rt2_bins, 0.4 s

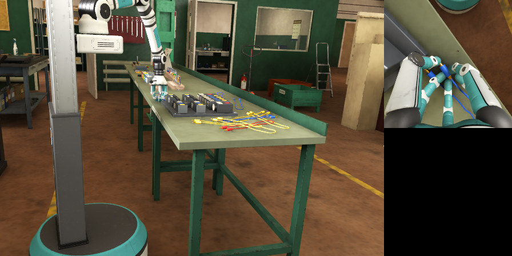R 496 333 876, -1 -7 -100, 24 97 -7, 41, tips 0 -37 146, 13 -4 147, 14 19 146, -14 20 146, -12 -3 147. Base. Camera -197 -1622 1259, 42 87 -26, 91 -42 4

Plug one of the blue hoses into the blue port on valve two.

0 129 128 135 132 127 126 189 128 131 128 128 128 128 128 129 128 128 126 129 128 128 128 128 128 128
